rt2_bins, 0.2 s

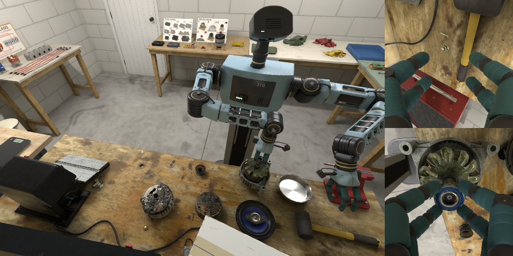R 342 119 186, 0 0 -100, 100 -5 0, 19, tips 19 -17 130, 19 18 130, -19 18 130, -19 -17 131. L 452 420 201, 48 23 -85, -83 -21 -52, 47, tips 19 32 131, 19 -31 131, -19 -31 131, -19 31 131. Base. Camera 932 42 885, -66 -29 -69, -38 93 -3

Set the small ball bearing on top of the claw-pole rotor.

0 128 127 119 128 128 124 246 128 128 128 128 128 128 128 128 128 128 128 128 128 128 128 128 128 128 147 128 128 128 128 128 128 128 128 128 128 128 128 128 128 128
